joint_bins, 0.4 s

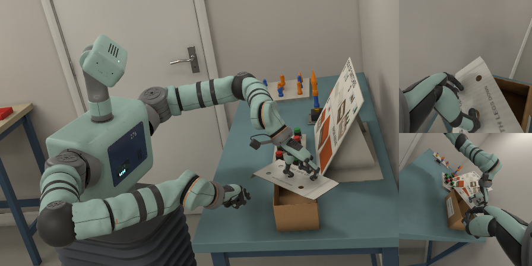R joints 86 73 -77 111 123 -37 -14, 496 -109 130, 9 24 -97, 35 90 25, 0, tips 27 65 80, 24 92 102, 5 33 53. L joints 91 49 -71 92 86 -83 84, 601 89 119, -3 -2 -100, -99 13 2, 30, tips 14 -11 92, 13 -69 92, 6 -38 53. Torso joints 231. Base. Camera 1001 -1043 823, -48 78 -39, 88 44 -19

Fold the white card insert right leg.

124 113 135 88 174 106 106 0 128 128 128 128 128 128 128 128 128 118 125 142 117 140 155 46 49 128 128 128 128 128 128 128 128 128 129 128 128 128
